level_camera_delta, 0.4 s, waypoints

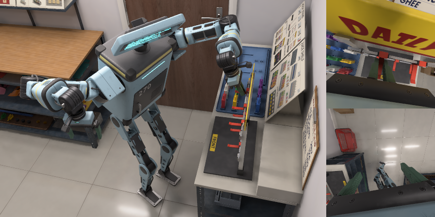R -421 1013 898, -1 100 0, -99 -1 10, 110. L 283 1141 1231, 41 90 -12, -27 -1 -96, 13. Base. Camera 1448, -7 70 71, 100 10 0

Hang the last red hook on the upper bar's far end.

R500500500 L499511501500500500487 B500500500
